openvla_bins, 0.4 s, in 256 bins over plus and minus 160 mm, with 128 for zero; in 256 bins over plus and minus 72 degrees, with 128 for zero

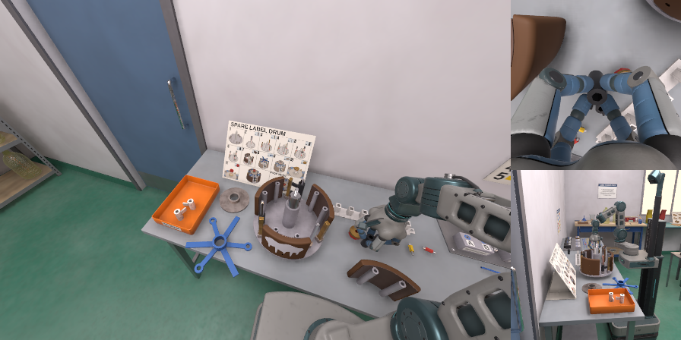R 397 235 639, 0 70 71, 50 -62 61, 19, tips 0 -17 156, 21 0 157, 0 20 157, -20 0 157. Base. Camera 740, 0 -70 -71

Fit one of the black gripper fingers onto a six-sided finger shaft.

95 85 87 127 120 120 6 128 128 128 128 128 128 128 128 128 128 128 128 128 128 128
